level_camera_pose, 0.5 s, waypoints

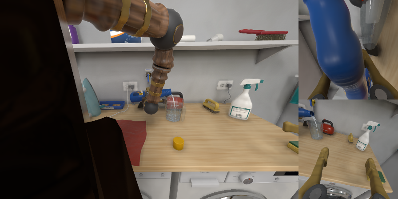R 461 184 242, -2 24 97, 100 0 2, 100. L -4 204 636, -5 3 100, 15 99 -2, 63. Camera 373, -1 35 94, 100 1 0
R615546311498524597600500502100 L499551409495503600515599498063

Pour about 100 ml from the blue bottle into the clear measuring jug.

R615546310 L499551409496503600514599498053
